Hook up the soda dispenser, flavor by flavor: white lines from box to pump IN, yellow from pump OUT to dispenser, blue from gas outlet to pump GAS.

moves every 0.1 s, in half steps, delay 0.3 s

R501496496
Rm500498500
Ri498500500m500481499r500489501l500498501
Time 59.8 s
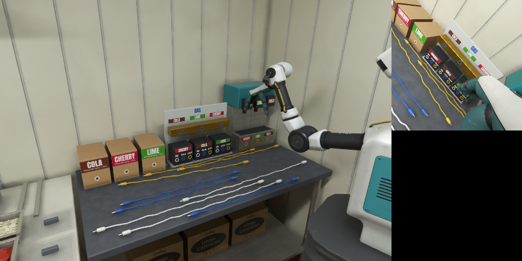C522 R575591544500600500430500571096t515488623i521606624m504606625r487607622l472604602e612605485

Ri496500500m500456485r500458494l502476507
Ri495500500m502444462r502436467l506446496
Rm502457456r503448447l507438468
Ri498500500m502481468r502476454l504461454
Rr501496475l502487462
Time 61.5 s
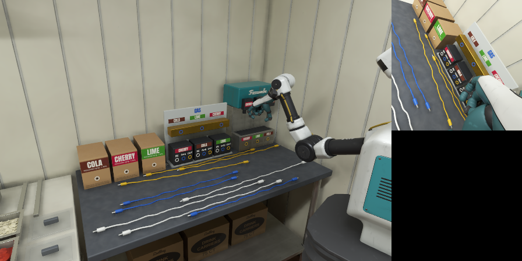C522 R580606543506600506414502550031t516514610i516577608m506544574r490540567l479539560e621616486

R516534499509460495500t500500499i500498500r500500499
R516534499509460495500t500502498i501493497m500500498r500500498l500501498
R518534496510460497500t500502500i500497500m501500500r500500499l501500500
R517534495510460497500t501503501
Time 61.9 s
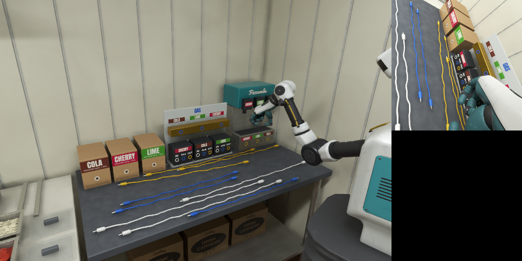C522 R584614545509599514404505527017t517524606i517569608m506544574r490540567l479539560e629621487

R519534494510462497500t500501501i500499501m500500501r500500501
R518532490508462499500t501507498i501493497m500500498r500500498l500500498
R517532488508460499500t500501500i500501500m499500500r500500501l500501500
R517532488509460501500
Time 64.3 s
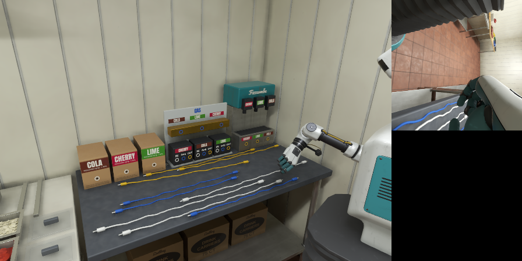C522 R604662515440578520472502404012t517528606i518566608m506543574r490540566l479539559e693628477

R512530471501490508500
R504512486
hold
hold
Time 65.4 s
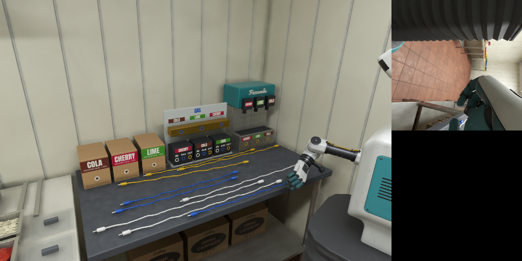C522 R608674503428569509488500401012t517528606i518566608m506543574r490540566l479539559e701629471

B501500501
B505500506
B511500514
B519500524
B527500534
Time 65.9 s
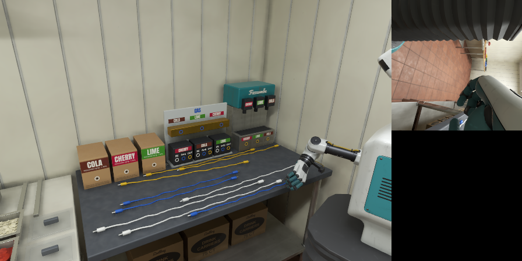C522 R608674502428569509488500401012t517528606i518566608m506543574r490540566l479539559e701629471

B534501542
B540501549
B545502556
B547502559
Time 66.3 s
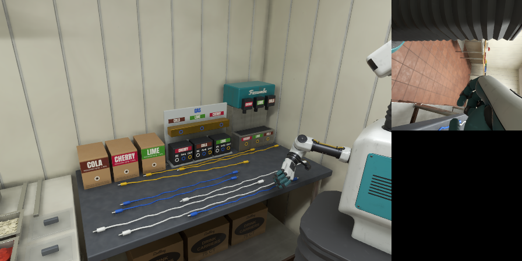C522 R592674507428569503496500400012t517528606i518566608m506543574r490540566l479539559e689629481

B549502561
B551502564
B550502563
B548502560
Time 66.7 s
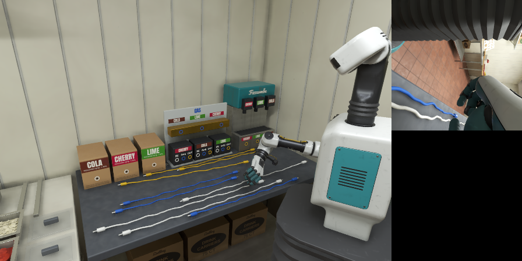C522 R557674512428569491513500401012t517528606i518566608m506543574r490540566l479539559e659629502

R499496498 B545502556
B540502551
B535501545
B529500536
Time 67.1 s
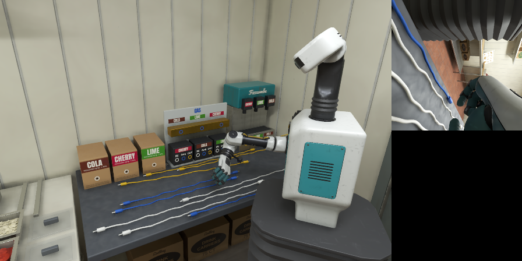C522 R518674511431569477531500405012t517528606i518566608m506543574r490540566l479539559e621629520

B521500526
B514500517
B506500508
hold
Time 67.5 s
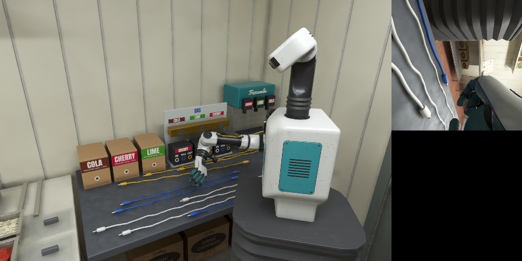C522 R492674506435569469543500410012t517528606i518566608m506543574r490540566l479539559e591628529

hold
hold
hold
hold
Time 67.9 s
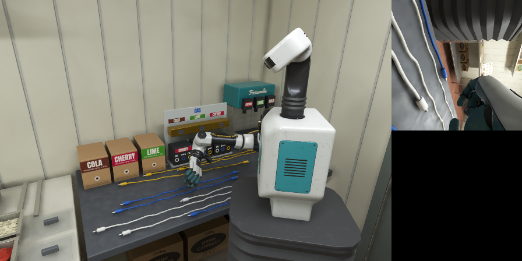C522 R489674505435569468545500411012t517528606i518566608m506543574r490540566l479539559e584628530

hold
hold
hold
R498510494
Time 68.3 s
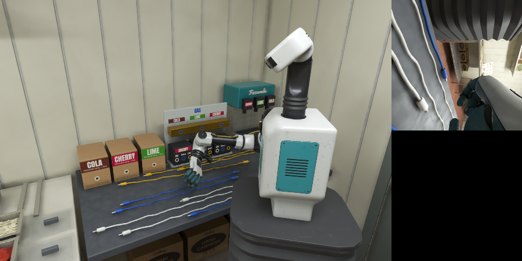C522 R488674505435569468545500410012t517528606i518566608m506543574r490540566l479539559e584629530

R497526490500498500500
R493542485
R493550483500498500500
R493546485500498500500
R496534489
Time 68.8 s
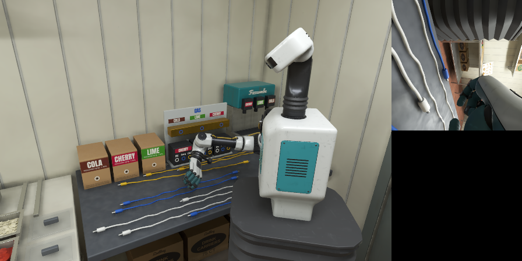C522 R488676504435569467545500411012t517528606i518566608m506543574r490540566l479539559e583631528

R498516492
R499504496
hold
hold
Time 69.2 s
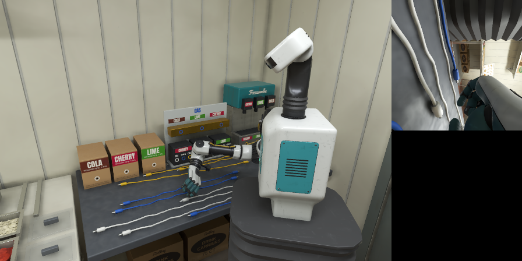C522 R487685502436569466546500411012t517528606i518566608m506543574r490540566l479539559e580640521

R496504495500494500500
R493510490502488499500
R490514488502476499500
R488516489500470500500
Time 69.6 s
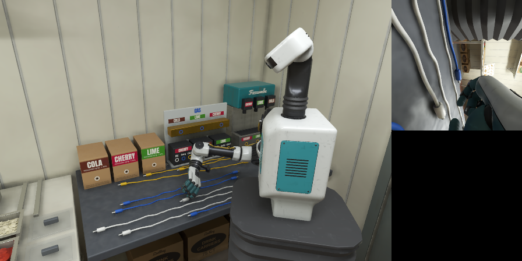C522 R487686501436569466546500411012t517528606i518566608m506543574r490540566l479539559e580640520

R488524489500472500500
R490530488502482499500
R495528491502490499500
R498518494
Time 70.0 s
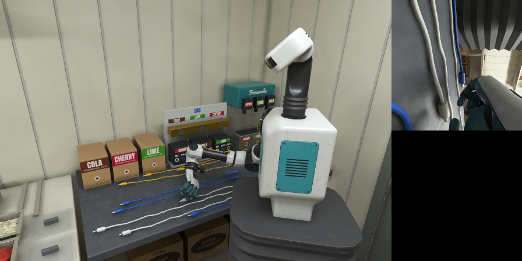C522 R485690499442569456560500420012t517528606i518566608m506543574r490540566l479539559e572645515

R501508497
Ri500500501
R500506500
hold
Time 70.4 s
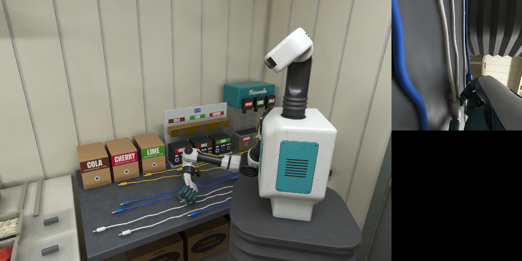C522 R484694498445569453565500424012t517528606i517566607m506543574r490540566l479539559e565648510

Ri500500502
hold
hold
R503502501
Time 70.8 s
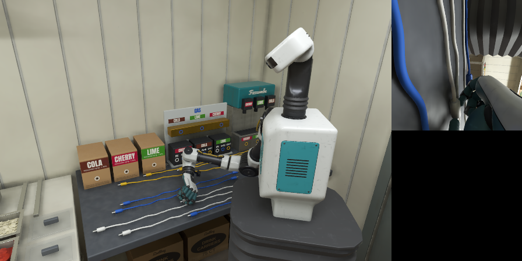C522 R484694498445569453565500424012t517528606i517566607m506543574r490540566l479539559e565648510

R504500501t500505500i500495501
hold
R503502501i501494499
Ri501494499
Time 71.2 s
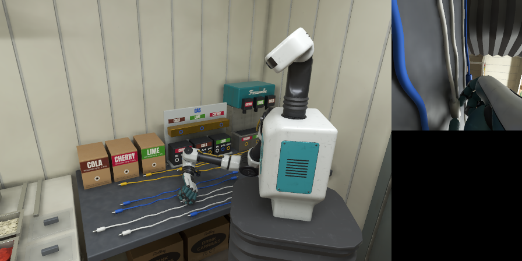C522 R484694498445569453565500424012t517528606i517566608m506543574r490540566l479539559e565648510

Rt500501500i500498499
Rt500501500i500499499
Rt500502500
Rt500503500
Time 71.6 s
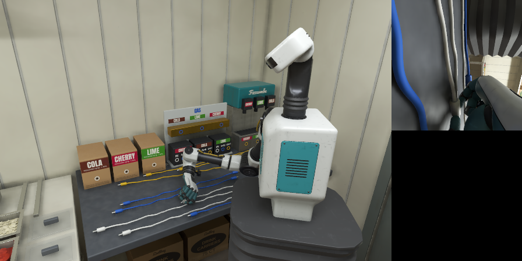C522 R485694498445569453565500424005t517533606i518563609m506543574r490540566l479539559e565648510

Ri500499500
Rt500501500
Rt501500499i501497499m500500499
Rt501503497i501494497m500500497r500500497l500500498
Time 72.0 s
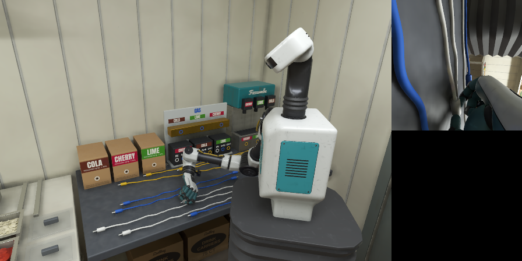C522 R484694498445569453565500424004t517535606i518564608m506543574r490540566l479539559e565648510

Rt501505496i502491496l501500497
Rm500500497r500500497
Rm500500497r500500497l501501497
Rm500500497r500500497
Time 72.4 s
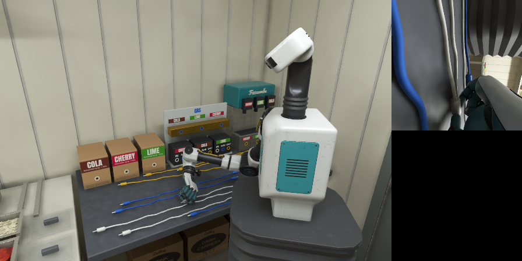C522 R485694498445569453565500424003t518536605i518563607m506544573r490540565l478539558e565648510

Rm500500497l500500498
Rt500505498m500500497r500500497l500500498
R503498501t501507497i502492496m500500497l500500498
R506478505t501512494i502487494m500500497r500501498l500501498
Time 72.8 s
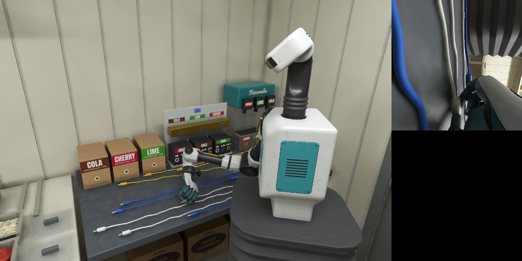C522 R485694498445569453565500424002t518536605i518562607m506544569r490540561l479540555e565648510

R506452511500502500500t502514492i503485492m500500497r500501498l500501498
R493422519500512500500t502515492m500501498
R476408529499524498500i503485492m500501498r500501499l500501499
R453422536499534498500l500501499
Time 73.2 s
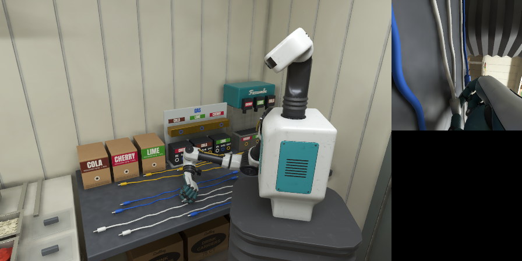C522 R485692499445569453565500424002t518536605i518561607m506544565r490540558l479540553e566647511

R433444540499540498500t502514493i500486493m500501499r499501499
R427464540499542498500
R429472539499542498500t502515491i503485491r500501499
R434476538499542498500
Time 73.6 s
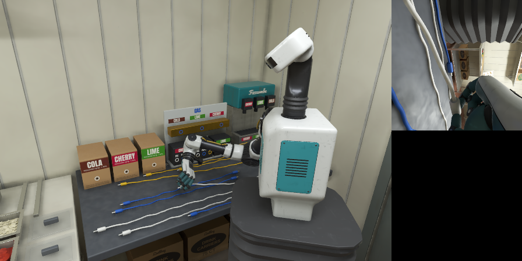C522 R479677506439570463551499414002t517536605i518560607m506545563r490541557l478542551e569640520

R436480535499542498500
R439482534499542498500
R441480531502542499500
R443480531501544497500
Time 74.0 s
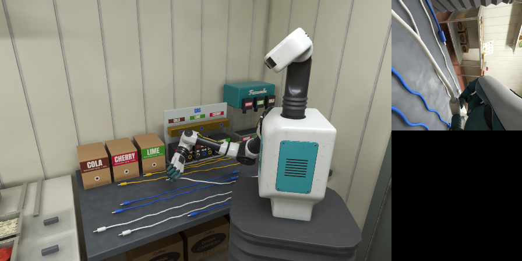C522 R465672515432571481525498403002t517536606i518560607m506545563r490542556l478542551e563639520

R442480529501542497500
R444482528499542498500
R442482529502542499500
R442482529501542497500
